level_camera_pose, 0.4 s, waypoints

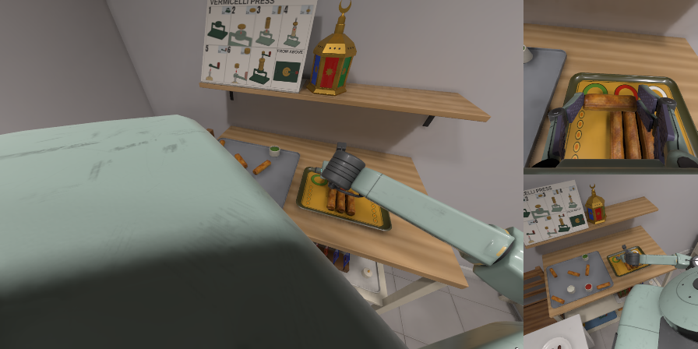R 254 415 460, 31 66 69, 94 -8 -34, 84. Base. Head 58 42. Camera 514, 0 67 74, 100 0 0
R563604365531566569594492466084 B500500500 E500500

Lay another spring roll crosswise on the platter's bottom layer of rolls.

R574608357531566569594491466083
